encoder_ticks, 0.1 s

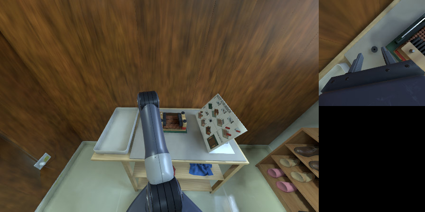R joints 34 63 50 -29 44 -122, 601 -453 928, 16 -51 -84, -96 -26 -3, 56. Torso joints 527. Base. Camera 1 89 1566, 54 -58 -61, -73 -68 0
2434,2760,2622,1722,2551,661,56,527,0,0,2048

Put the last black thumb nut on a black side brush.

2434,2805,2626,1698,2509,682,56,527,0,0,2048
